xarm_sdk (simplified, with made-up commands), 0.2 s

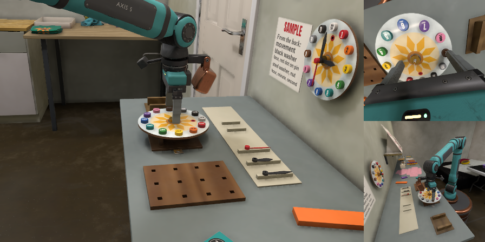R 536 270 75, 1 4 -100, 12 99 4, 110. Base. Camera 288 -531 414, 30 86 -41, 95 -31 5
arm.set_servo_cartesian([535.8, 270.4, 74.6, 177.6, 0.1, 173.2])
arm.set_gripper_position(848)
base.move(0.0, 0.0, 0.0)

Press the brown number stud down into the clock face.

arm.set_servo_cartesian([535.6, 271.1, 73.8, 177.5, 0.0, 173.6])
